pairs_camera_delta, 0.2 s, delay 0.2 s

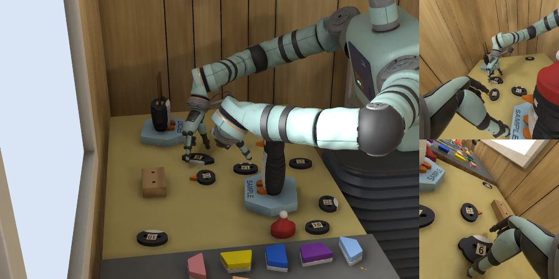R -33 34 1653, 17 92 35, -61 38 -70, 53, tips 13 -5 105, 13 84 105, 6 37 62. L 58 25 1395, 38 61 70, 69 31 -65, 50, tips 13 3 104, 13 -82 105, 5 -37 62. Base. Camera 805, -2 -89 -45

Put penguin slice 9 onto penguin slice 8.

R: position x=-1 y=+0 z=+1 rotation rx=-0.1 ry=+0.1 rz=+0.2 thumb thumb_x=+0 thumb_y=+1 thumb_z=+0 index index_x=+0 index_y=-1 index_z=+0 middle middle_x=+0 middle_y=+0 middle_z=+0 | L: position x=+0 y=+0 z=+0 thumb thumb_x=+0 thumb_y=+0 thumb_z=+0 index index_x=+0 index_y=+0 index_z=+0 middle middle_x=+0 middle_y=+0 middle_z=-1 | base forward=+0 left=+0 turn_left=+0.0
